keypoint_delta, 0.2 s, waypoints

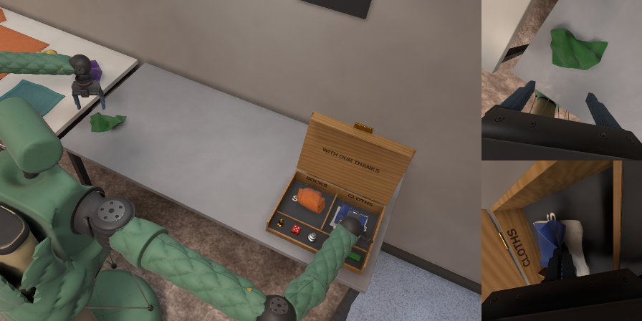R 493 1420 832, 28 79 55, -37 61 -70, 4. L -625 1295 1343, 1 99 -14, 100 0 4, 98. Base. Camera 2258, 3 78 63, 100 -4 0

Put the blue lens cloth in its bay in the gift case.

R499497500508488514493512486 L500500500 B500500500
